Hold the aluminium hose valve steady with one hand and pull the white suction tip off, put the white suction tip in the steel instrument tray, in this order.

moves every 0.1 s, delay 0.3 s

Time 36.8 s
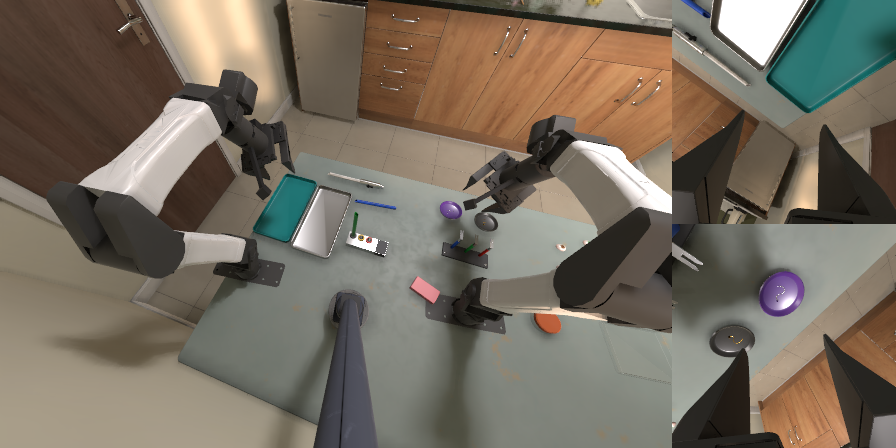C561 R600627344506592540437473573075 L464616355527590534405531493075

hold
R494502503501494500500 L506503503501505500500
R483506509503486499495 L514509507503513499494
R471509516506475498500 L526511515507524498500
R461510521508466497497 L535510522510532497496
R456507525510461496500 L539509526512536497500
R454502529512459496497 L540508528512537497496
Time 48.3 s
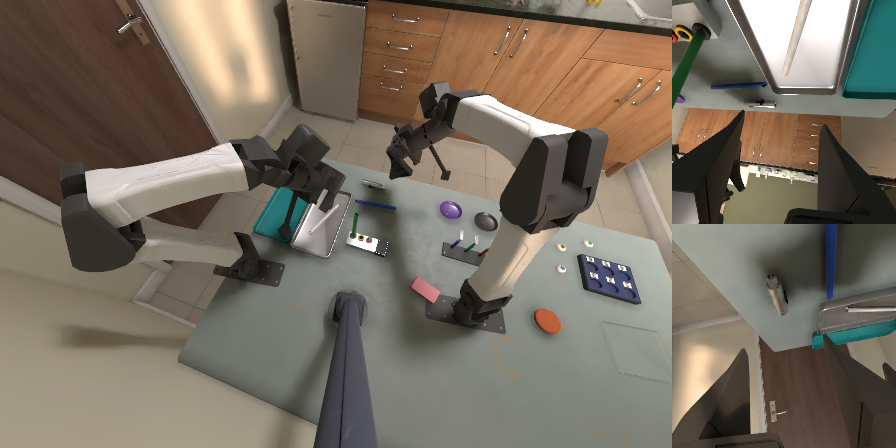C561 R545628373441578519469500405075 L490626342537581545421501562074

done
